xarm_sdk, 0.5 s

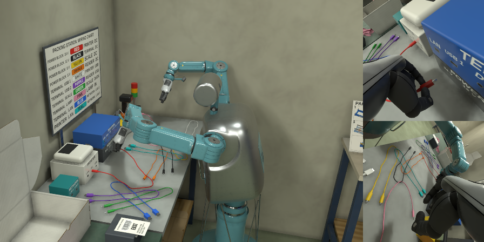R 481 -332 199, 26 0 -97, 0 100 0, 12, tips 17 28 106, 17 66 108, 6 44 74. L 621 66 60, 20 -24 -95, -13 -97 22, 1, tips 18 -34 106, 19 -56 108, 6 -45 63. Base. Camera 3 1690 974, 16 -90 -40, -98 -19 4
right.set_servo_cartesian([481.4, -331.8, 199.2, -179.8, 15.0, -179.9])
right.set_gripper_position(105)
right.move_thumb(17.2, 28.1, 106.3)
right.move_index(17.3, 66.3, 107.9)
right.move_middle(6.3, 43.6, 73.8)
left.set_servo_cartesian([621.1, 66.2, 60.2, 167.0, -13.1, -4.6])
left.set_gripper_position(8)
left.move_thumb(17.5, -34.5, 105.8)
left.move_index(18.6, -56.1, 107.7)
left.move_middle(6.5, -44.6, 62.9)
base.move(0.0, 0.0, 0.0)

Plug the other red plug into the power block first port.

right.set_servo_cartesian([481.6, -331.7, 199.0, -179.8, 15.0, -179.9])
right.set_gripper_position(108)
right.move_thumb(17.0, 28.1, 106.3)
right.move_index(17.5, 66.6, 108.2)
right.move_middle(6.3, 43.6, 74.0)
left.set_servo_cartesian([645.0, 69.4, 22.4, 165.7, -13.5, 5.9])
left.set_gripper_position(2)
left.move_thumb(17.8, -41.0, 102.7)
left.move_index(19.6, -49.6, 104.4)
left.move_middle(6.5, -44.7, 62.8)
base.move(0.2, 0.0, 0.0)
